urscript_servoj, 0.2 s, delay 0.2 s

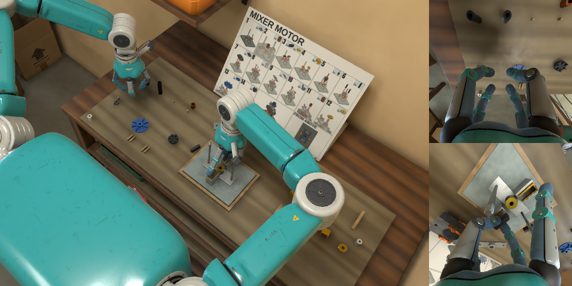R joints 93 34 -76 93 96 -87 -13, 446 -52 94, 0 0 -100, -1 100 0, 3, tips 0 -8 122, 81 0 120, 0 7 123, -81 0 120. L joints 123 72 -124 113 -65 63 3, 424 298 120, 0 0 -100, 71 -71 0, 32, tips 0 23 123, 22 0 123, 0 -22 123, -23 0 123. Torso joints 411. Base. Camera -55 -352 1034, 45 31 -84, 64 -77 6
servoj([1.6264, 0.5875, -1.3291, 1.6196, 1.6724, -1.5224, -0.2249]) # right
rq_move(250) # right
set_thumb([0.000, -0.008, 0.122]) # right
set_index([0.081, 0.000, 0.120]) # right
set_middle([0.000, 0.007, 0.123]) # right
set_ring([-0.081, 0.000, 0.120]) # right
servoj([2.1483, 1.2563, -2.1672, 1.9766, -1.1386, 1.0955, 0.0563]) # left
rq_move(191) # left
set_thumb([0.000, 0.023, 0.123]) # left
set_index([0.022, 0.000, 0.123]) # left
set_middle([0.000, -0.022, 0.123]) # left
set_ring([-0.023, 0.000, 0.123]) # left
set_torso([0.411])
set_base([0.000, 0.000, 0.0000])

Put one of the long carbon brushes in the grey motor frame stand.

servoj([1.6125, 0.5913, -1.3358, 1.6355, 1.6595, -1.5119, -0.2170]) # right
rq_move(255) # right
set_thumb([0.000, 0.004, 0.114]) # right
set_index([0.084, 0.000, 0.118]) # right
set_middle([0.000, -0.010, 0.112]) # right
set_ring([-0.085, 0.000, 0.117]) # right
set_index([0.023, 0.000, 0.123]) # left
set_middle([0.000, -0.023, 0.123]) # left
set_ring([-0.022, 0.000, 0.124]) # left
